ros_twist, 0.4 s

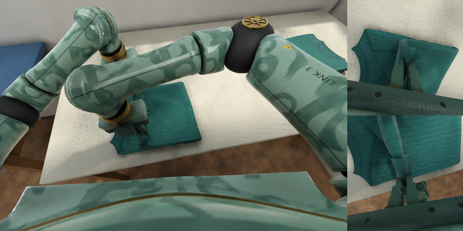R 311 91 914, 3 -18 -98, 14 -97 18, 8. L 503 123 914, 4 -19 -98, 13 -97 19, 8. Base. Camera 148 -3 1311, 46 -2 -89, -5 -100 0

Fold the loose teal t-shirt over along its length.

right_twist: {linear: {x: 0.016, y: -0.108, z: 0.104}, angular: {x: -0.03, y: 0.00, z: 0.00}}
right_gripper: {position: 0.005}
left_twist: {linear: {x: 0.015, y: -0.112, z: 0.104}, angular: {x: -0.04, y: 0.00, z: 0.00}}
left_gripper: {position: 0.005}
cmd_vel: {linear: {x: 0.000, y: 0.000}, angular: {z: 0.000}}
